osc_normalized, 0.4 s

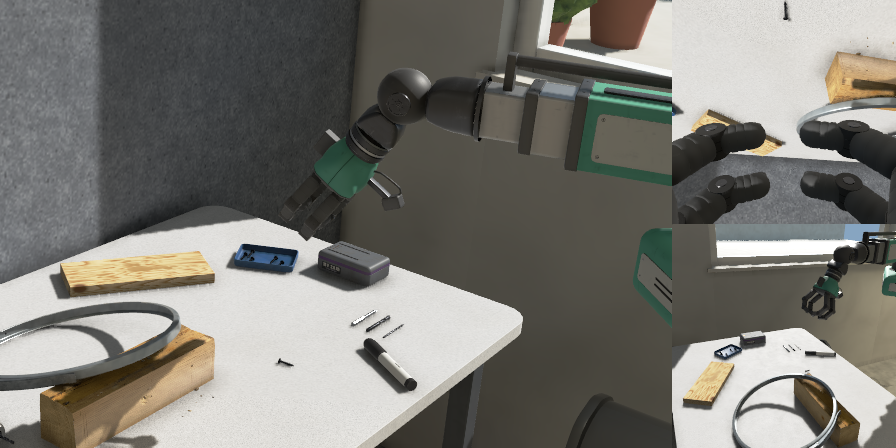R 377 604 976, 29 45 -84, -84 54 0, 20, tips 18 -18 131, 18 17 131, -18 18 131, -18 -17 131. Camera -1051 852 1571, 91 -19 -38, -17 -98 8

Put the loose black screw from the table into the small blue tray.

[0.000, 0.000, -0.256, 0.000, 0.000, 0.000, 0.68, 0.000, 0.000, 0.000, 0.000, 0.000, 0.000, 0.000, 0.000, 0.000, 0.000, 0.000, 0.000]
